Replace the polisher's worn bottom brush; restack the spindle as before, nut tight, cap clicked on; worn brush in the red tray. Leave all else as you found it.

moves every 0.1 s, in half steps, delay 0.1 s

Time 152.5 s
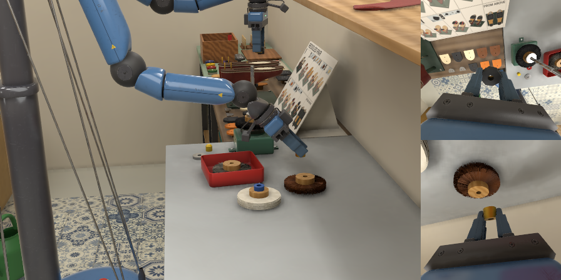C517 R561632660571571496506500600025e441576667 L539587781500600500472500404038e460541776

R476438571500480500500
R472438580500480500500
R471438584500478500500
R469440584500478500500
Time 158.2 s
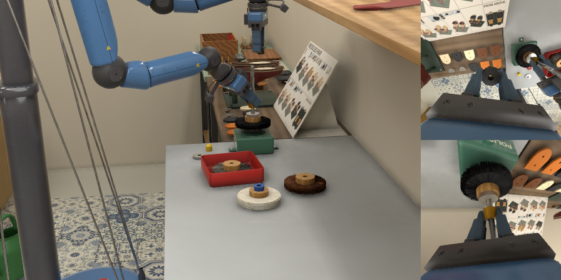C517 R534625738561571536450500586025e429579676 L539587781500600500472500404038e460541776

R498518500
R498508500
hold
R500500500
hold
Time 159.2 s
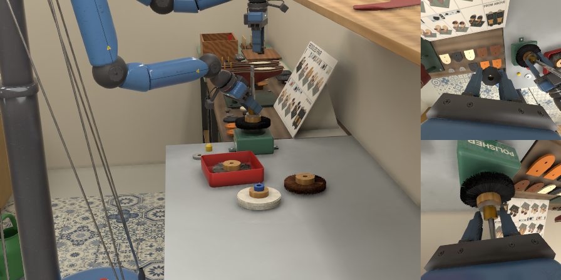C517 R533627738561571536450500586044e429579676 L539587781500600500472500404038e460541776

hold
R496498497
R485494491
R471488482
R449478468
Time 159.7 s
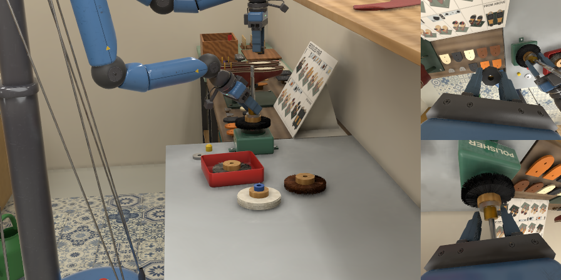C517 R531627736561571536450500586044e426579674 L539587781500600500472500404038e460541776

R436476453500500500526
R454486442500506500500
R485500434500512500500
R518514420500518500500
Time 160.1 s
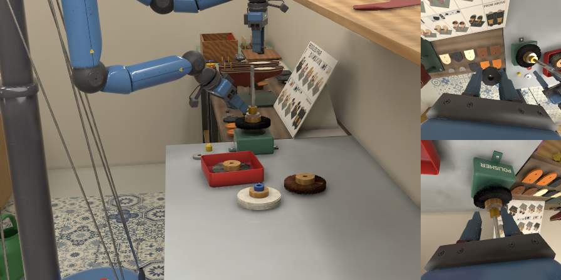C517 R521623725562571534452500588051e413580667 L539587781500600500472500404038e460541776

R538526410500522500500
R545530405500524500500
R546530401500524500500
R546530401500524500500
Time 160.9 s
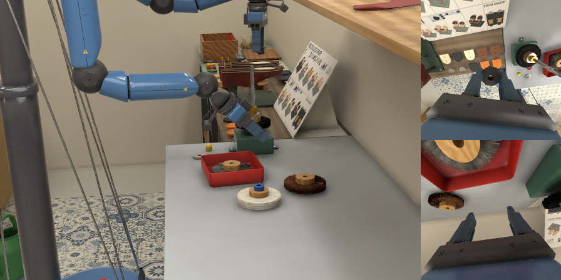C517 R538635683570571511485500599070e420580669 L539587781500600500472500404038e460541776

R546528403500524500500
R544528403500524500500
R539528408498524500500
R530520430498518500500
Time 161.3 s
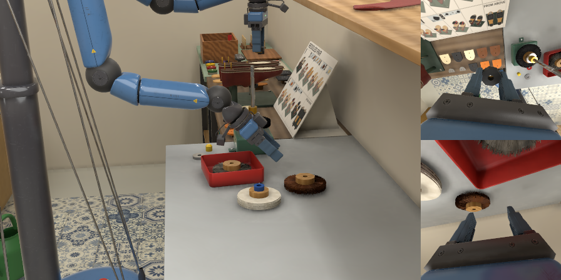C517 R547642661571571498504500600070e430579667 L539587781500600500472500404038e460541776

R519512457500512500500
R508504479
R504500493
R500500500
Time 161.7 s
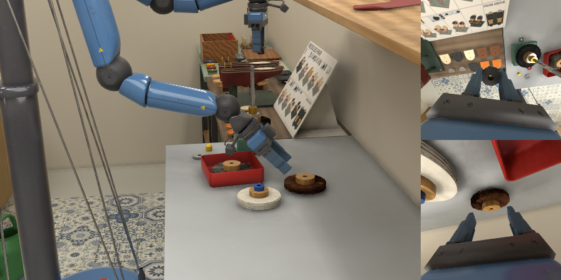C517 R551644653570571492511500599070e434578666 L539587781500600500472500404038e460541776

hold
hold
hold
R513508498
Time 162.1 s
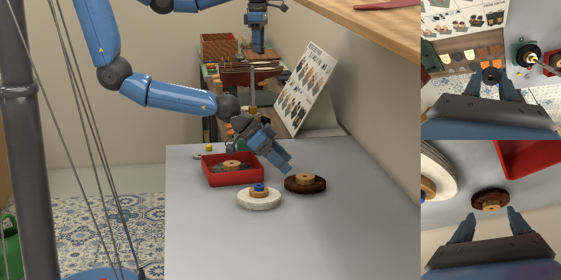C517 R551644653570571492511500599070e434578666 L539587781500600500472500404038e460541776

R529518498
R550526496
R560534496
R549528498
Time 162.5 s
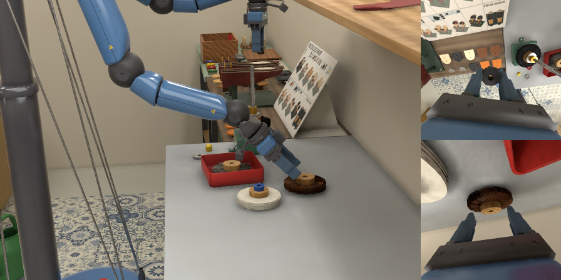C517 R561650652570571492511500599070e448574665 L539587781500600500472500404038e460541776

R529516498
R511506498
hold
hold
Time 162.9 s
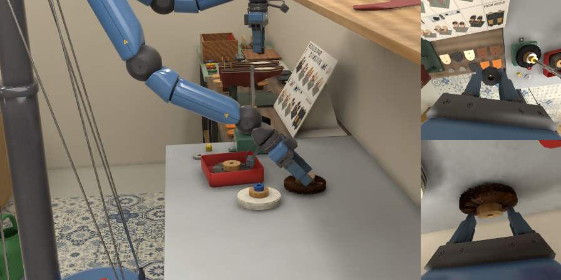C517 R565653651570571492511500599070e454571664 L539587781500600500472500404038e460541776

hold
R500500500500500500460
R500500500500500500460
R500500500500500500460
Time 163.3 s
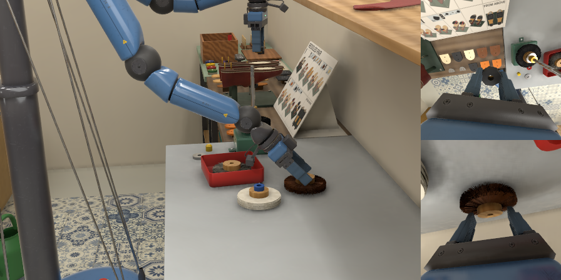C517 R564653651570571492511500599065e454572664 L539587781500600500472500404038e460541776

R500498500500500500460
R500498500500500500460
R500498500500500500490
R498498500500500500490
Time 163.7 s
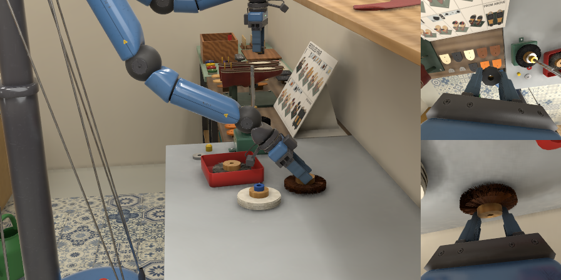C517 R565653651570571492511500599047e454571664 L539587781500600500472500404038e460541776

R500498500500500500490
hold
hold
hold
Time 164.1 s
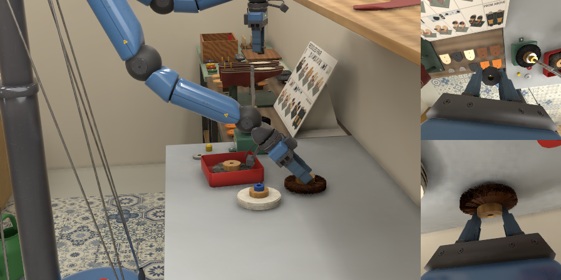C517 R565653651570571492511500599047e454571664 L539587781500600500472500404038e460541776

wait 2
R498482500
R498464502
R496438509
R492418519
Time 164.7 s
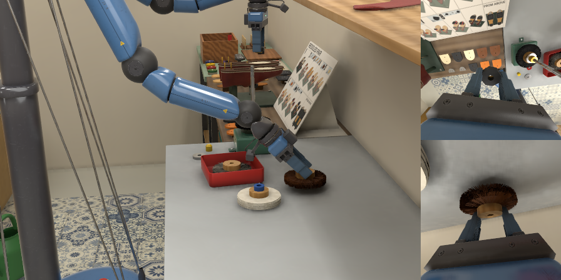C517 R564645652570571492511500599047e449574665 L539587781500600500472500404038e460541776

R488418532500492500500
R483428546500484500500
R478430559500480498500
R476430569500478498500
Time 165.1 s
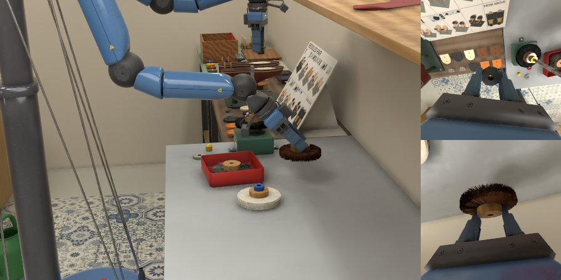C517 R561628662571571499501500600047e440577667 L539587781500600500472500404038e460541776

R475430575500478500500
R475428577500478500500
R473428576500478500500
R473428574500478500500
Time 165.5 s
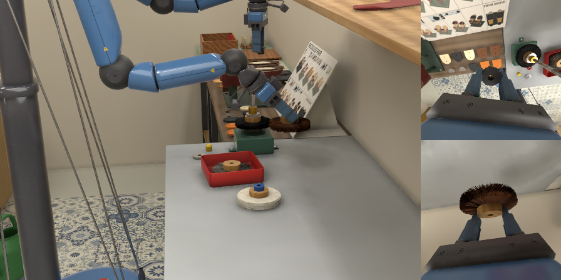C517 R555612679570571510485500599047e434578669 L539587781500600500472500404038e460541776

R473430574500476500500
R473430576500478500500
R473430574500478500500
R473428574502478498500
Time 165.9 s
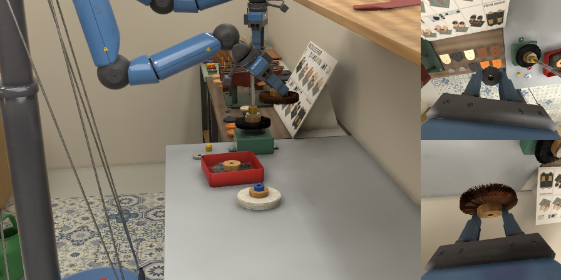C517 R549596695567571522468501595047e434578671 L539587781500600500472500404038e460541776

R473428574502478498500
R473430576500478500500
R472440578500478500500
R470452582500482500500
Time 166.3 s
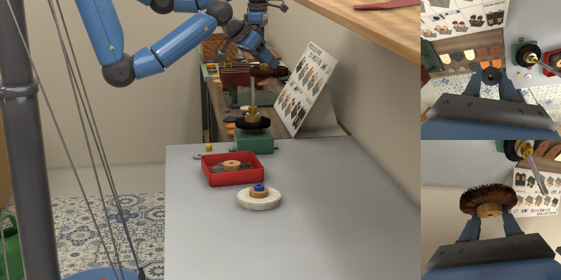C517 R543582712563571533453500588047e437577674 L539587781500600500472500404038e460541776

R468468588500490500500
R466484591
R467496585
R472504570
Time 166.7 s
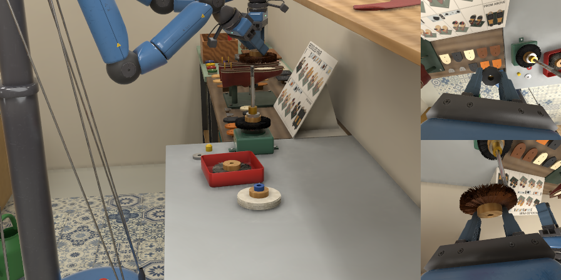C517 R536577732561571535450501586047e438576680 L539587781500600500472500404038e460541776

R483516544
R493524517
R497516504
hold
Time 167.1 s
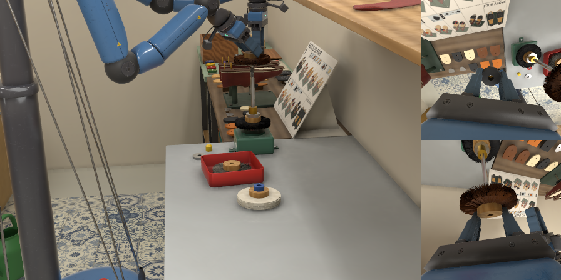C517 R533581738561571535450500586047e437577680 L539587781500600500472500404038e460541776

hold
hold
hold
R498502498
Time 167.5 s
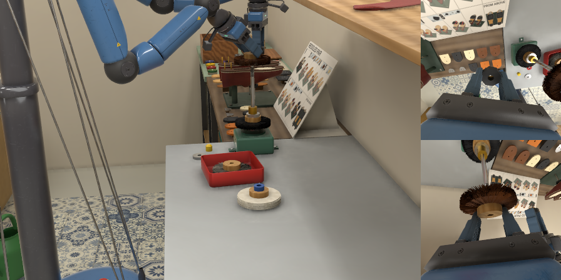C517 R533581738561571535449500586047e437577680 L539587781500600500472500404038e460541776

R498506498
R500510498
R500510500
R498508500
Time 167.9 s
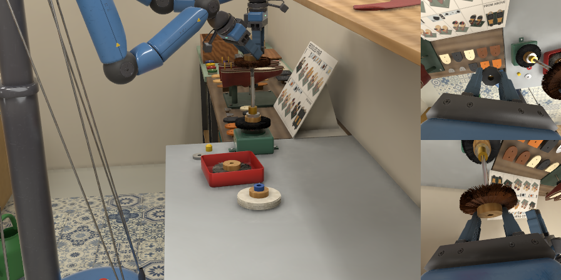C517 R534583738561571536449500586047e436577680 L539587781500600500472500404038e460541776

R498506500
hold
hold
hold
R502512500
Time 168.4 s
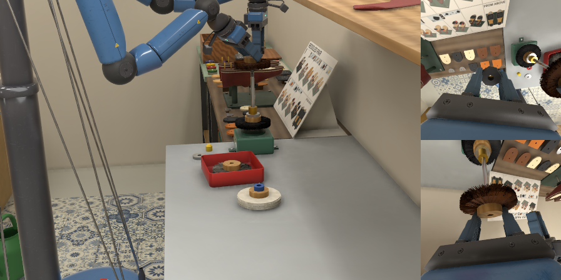C517 R533584737561571535449500586047e435577680 L539587781500600500472500404038e460541776

R502524502
R502526502
R502524502
R502518500
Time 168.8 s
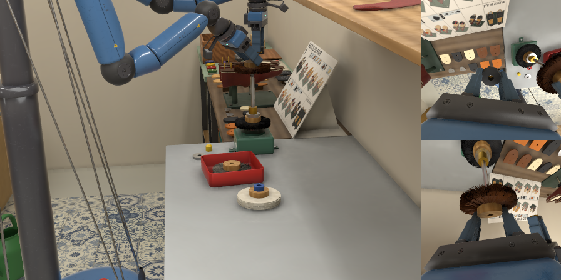C517 R534589738561571535449500586047e434577679 L539587781500600500472500404038e460541776

R502514500
R498508500
R496504499
R495504497
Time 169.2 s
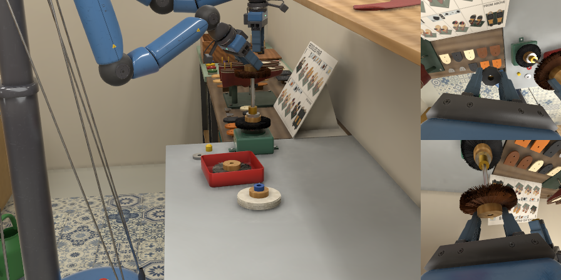C517 R534591738562570536450500586047e433578678 L539587781500600500472500404038e460541776

R495506497
R498506500
R500506500
hold
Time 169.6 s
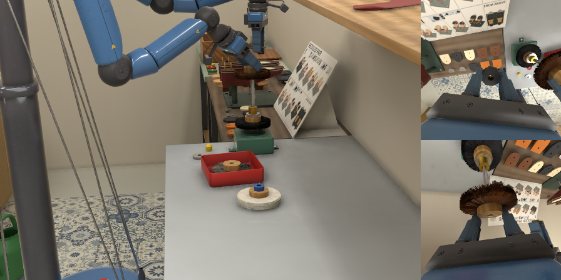C517 R533593738561571535449500586047e433578678 L539587781500600500472500404038e460541776

hold
hold
R500512500
R500532500
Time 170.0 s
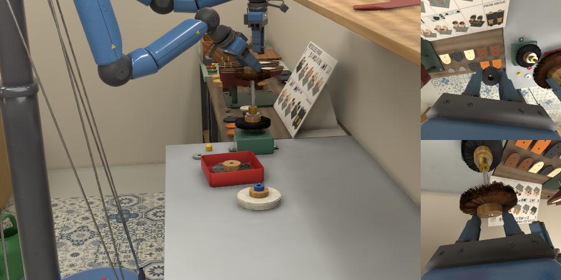C517 R533594738561571535449500586047e432578678 L539587781500600500472500404038e460541776

R498558500
R498576500
R500578500
R500566500
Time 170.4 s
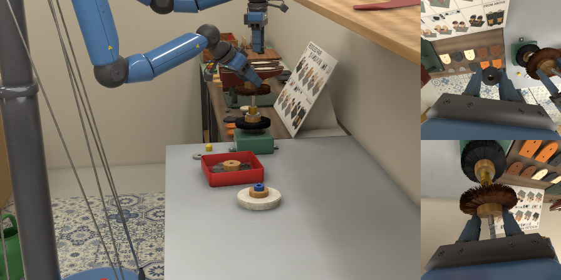C517 R534609738561571535449500586047e430579676 L539587781500600500472500404038e460541776

R498546500
R498526500
hold
hold
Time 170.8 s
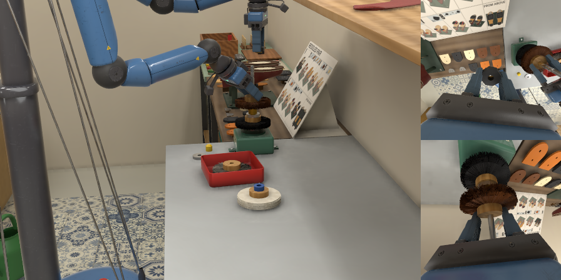C517 R533616738561571536449500586047e429579676 L539587781500600500472500404038e460541776

R500500500500500500521
hold
hold
hold
R500500500
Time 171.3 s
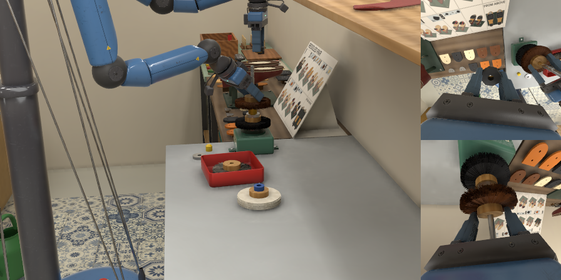C517 R533616738561571536449500586068e429579676 L539587781500600500472500404038e460541776

hold
R496498497
R484494491
R469488482
R448478465
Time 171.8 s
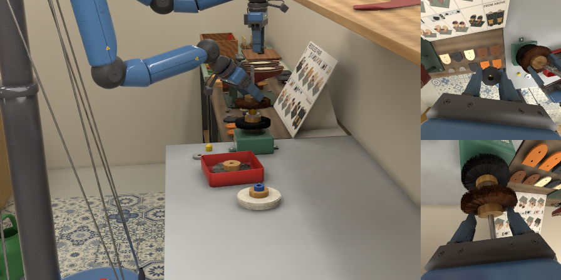C517 R531616736561571536449500586068e426579674 L539587781500600500472500404038e460541776

R432474450500500500478
R444486442500506500500
R468502435500512500500
R488518418500520500500
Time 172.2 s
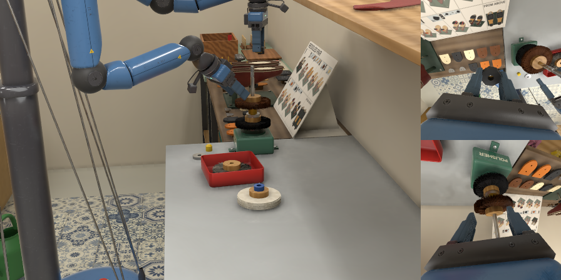C517 R519612725562571534452500588068e412580666 L539587781500600500472500404038e460541776

R501530404500526500500
R504534397500528500500
R503536393500528500500
R501536392500528500500
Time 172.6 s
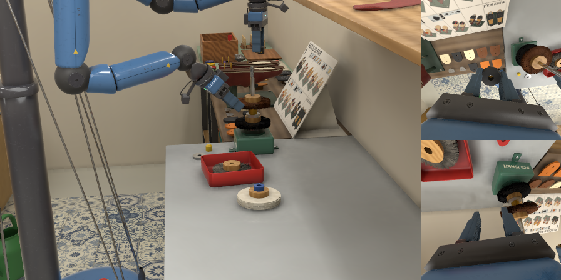C517 R518618704567571522470500595046e403579664 L539587781500600500472500404038e460541776

R501534392500530500500
R501534390498530500500
R501536392498528500500
R503536393500528500500
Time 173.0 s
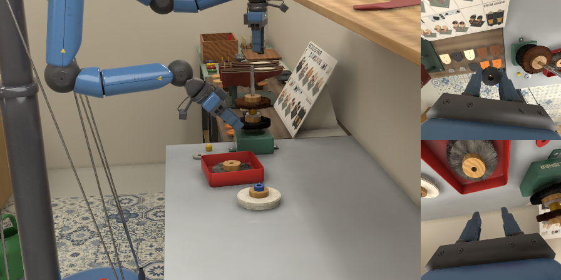C517 R518626679570571507491500600046e398578667 L539587781500600500472500404038e460541776

R503536391500530500500
R501536390498530500500
R501534390498530500500
R501534392500528500500
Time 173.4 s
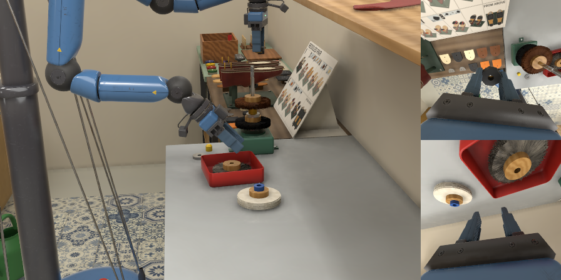C517 R518635655570571491513500599046e400578671 L539587781500600500472500404038e460541776

R501532400500526500500
R501524423498522500500
R502516449498514500500
R499508475
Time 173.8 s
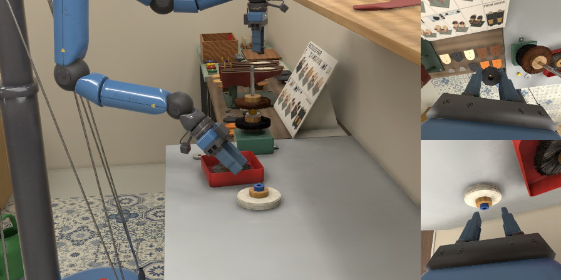C517 R518641636568571479530500595046e405579672 L539587781500600500472500404038e460541776

R500500492
R500498498500502500500
hold
hold
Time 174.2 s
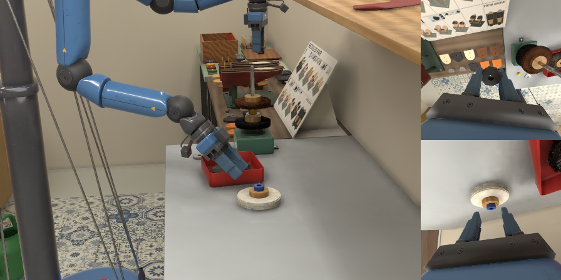C517 R518641634567571478532500595046e405579672 L539587781500600500472500404038e460541776

hold
hold
R513508496
R530518492
R548528485
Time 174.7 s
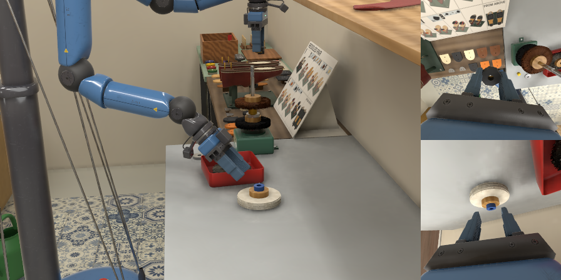C517 R521643633567570478532500595046e409580671 L539587781500600500472500404038e460541776

R556534483
R546526485
R526516491
R511506496
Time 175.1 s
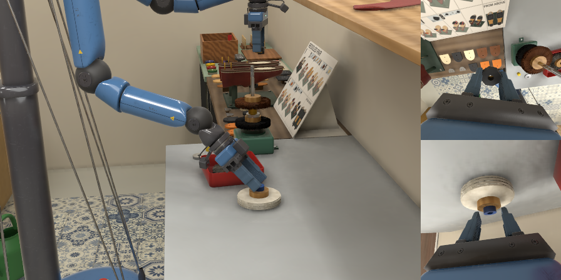C517 R531649630567571478532500595046e420580667 L540587781500600500472500404038e460541776

hold
hold
hold
R500500500500500500460
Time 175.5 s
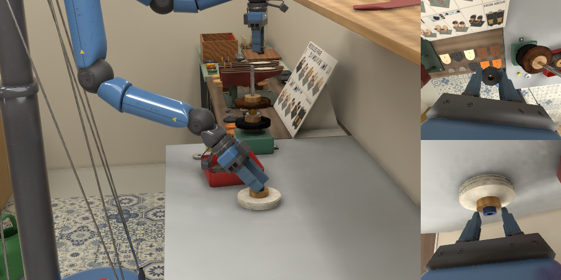C517 R531649630567571478532500595046e421580667 L539587781500600500472500404038e460541776

R500500500500500500460
R500500500500500500460
hold
hold
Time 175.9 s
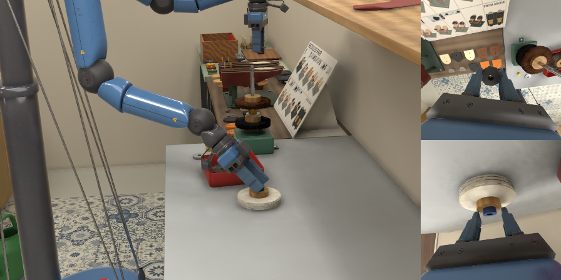C517 R531649630567571478532500595035e421580667 L539587781500600500472500404038e460541776

R498498500500500500465
hold
hold
hold
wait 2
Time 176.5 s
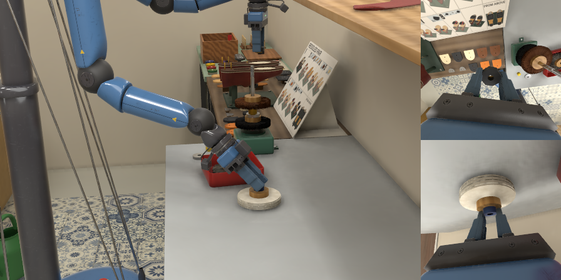C517 R531649630567571478532500595025e421580667 L539587781500600500472500404038e460541776

hold
R500484500
R500464502
R500440512
R500424522
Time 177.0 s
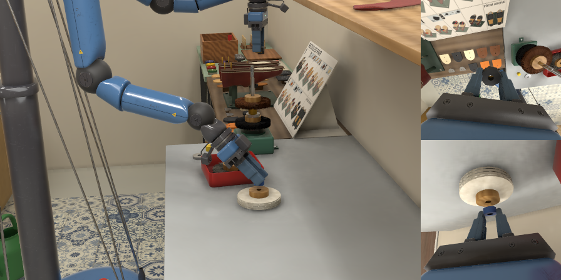C517 R531642631567571478532500595025e418580668 L539587781500600500472500404038e460541776

R501432535500492500500
R501448547500484500500
R501452565500480500500
R502450582500476500500
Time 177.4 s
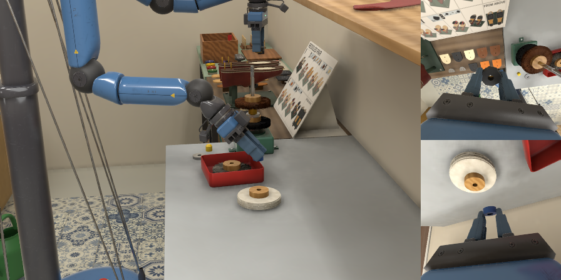C517 R532628642569571484522500597025e413580669 L539587781500600500472500404038e460541776

R503450590500476500500
R502450592500476500500
R502450594500474500500
R502448594502474500500
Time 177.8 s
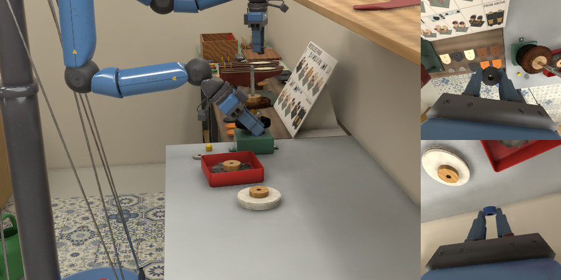C517 R532617662571571497504501600025e411580669 L539587781500600500472500404038e460541776

R502448594502476500500
R502448594500476500500
R502448594500474500500
R502448594502474498500
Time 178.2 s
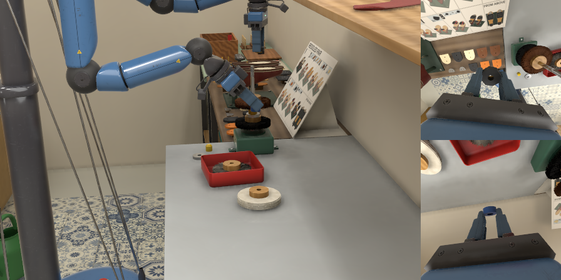C517 R533606683570571510485501599025e414580668 L539587781500600500472500404038e460541776

R500448594502476498500
R500448594500476500500
R500448594500476500500
R500450594502474500500
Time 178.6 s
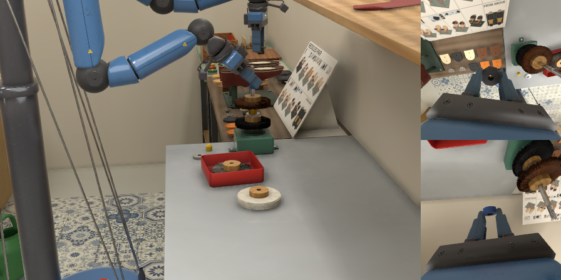C517 R533594704567571523467501595025e421580670 L539587781500600500472500404038e460541776

R499452587502474500500
R500456584500474500500
R500466582500480500500
R499476579500490500500
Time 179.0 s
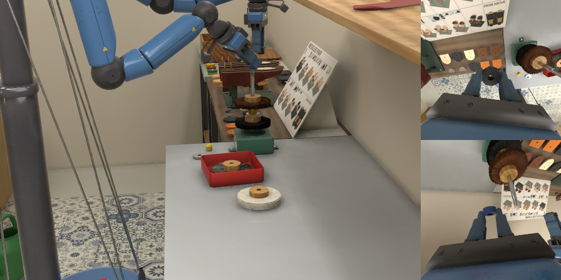C517 R533585723562571535451500587025e431578675 L539587781500600500472500404038e460541776

R499488575500496500500
R499500567
R500514543
R500522518
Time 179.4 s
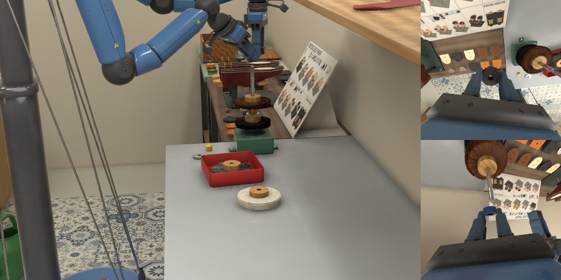C517 R534585737561571535449500586025e435577679 L539587781500600500472500404038e460541776

R499514504
hold
R498500498
hold
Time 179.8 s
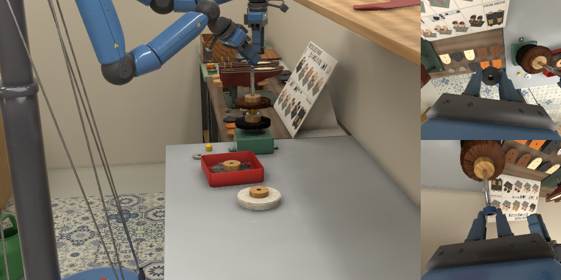C517 R534587738561571536449500586025e435577679 L539587781500600500472500404038e460541776

hold
R500504500
R498508500
R498508498
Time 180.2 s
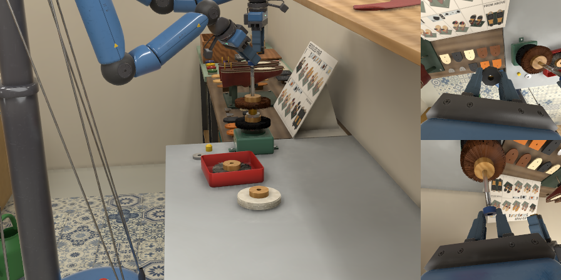C517 R534588738561571536449500586025e434577679 L539587781500600500472500404038e460541776

R498508498
R498508500
R500506500
R500504500
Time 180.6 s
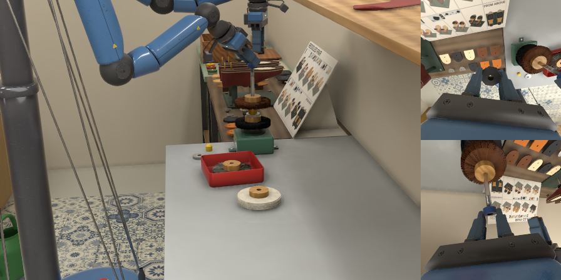C517 R533590738561571536449500586025e434578679 L539587781500600500472500404038e460541776

hold
hold
hold
R500512500
R502524502
